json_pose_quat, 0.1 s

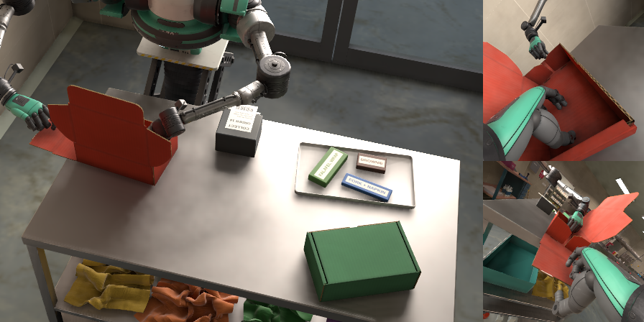R 497 -266 -4, 8 41 -91, 17 89 41, 33, tips 15 13 110, 16 80 110, 6 43 74, -10 40 66, -21 39 59. L 538 54 17, 1 0 -100, 10 100 0, 52, tips 15 -13 124, 23 -79 125, 6 -80 125, -10 -41 66, -21 -39 60. Base. Camera 1796 601 1474, -67 -14 -73, -25 97 5
{"right": {"position": [0.497, -0.266, -0.004], "rotation": [0.020, 0.094, 0.973, 0.210], "gripper": 0.033, "thumb": [0.015, 0.013, 0.110], "index": [0.016, 0.080, 0.110], "middle": [0.006, 0.043, 0.074], "ring": [-0.010, 0.040, 0.066], "little": [-0.021, 0.039, 0.059]}, "left": {"position": [0.538, 0.054, 0.017], "rotation": [0.006, 0.048, 0.999, 0.000], "gripper": 0.052, "thumb": [0.015, -0.013, 0.124], "index": [0.023, -0.079, 0.125], "middle": [0.006, -0.080, 0.125], "ring": [-0.010, -0.041, 0.066], "little": [-0.021, -0.039, 0.060]}, "base": [0.000, 0.000, 0.000]}

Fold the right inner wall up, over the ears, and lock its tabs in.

{"right": {"position": [0.499, -0.254, -0.007], "rotation": [0.020, 0.094, 0.973, 0.209], "gripper": 0.034, "index": [0.015, 0.080, 0.111], "middle": [0.006, 0.044, 0.075]}, "left": {"position": [0.538, 0.055, 0.005], "rotation": [0.003, 0.050, 0.999, 0.002], "thumb": [0.015, -0.014, 0.125], "index": [0.024, -0.081, 0.125], "ring": [-0.010, -0.040, 0.065], "little": [-0.021, -0.039, 0.059]}}
